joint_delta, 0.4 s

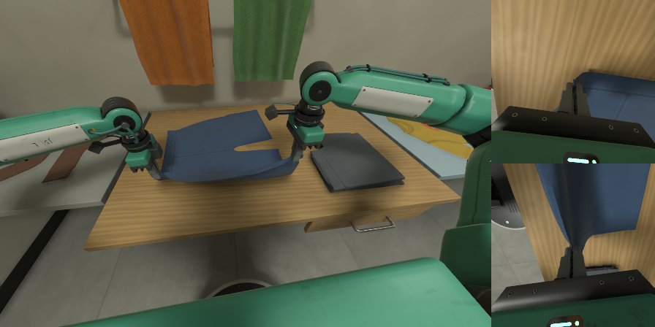R joints 104 53 -89 122 104 -95 -21, 465 -214 913, -1 1 -100, 100 3 0, 2. L joints 101 50 -98 115 -83 88 -24, 518 221 845, -1 0 -100, 100 3 -1, 5. Torso joints 460. Base. Head -9 46. Camera 134 -12 1252, 69 -10 -72, -15 -99 0

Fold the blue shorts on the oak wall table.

R532460517402528457452498 L515489513466520521479499 B500500500
